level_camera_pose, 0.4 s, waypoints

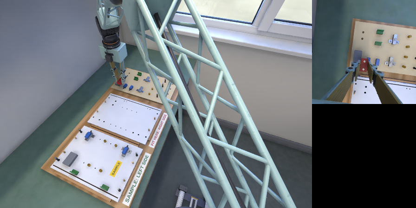R -230 647 737, -1 100 2, 93 1 -38, 28. Camera 750, 0 78 63, 100 0 0
R443662434499600502593501462028

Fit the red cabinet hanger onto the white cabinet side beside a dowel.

R438662410500600500593500462000
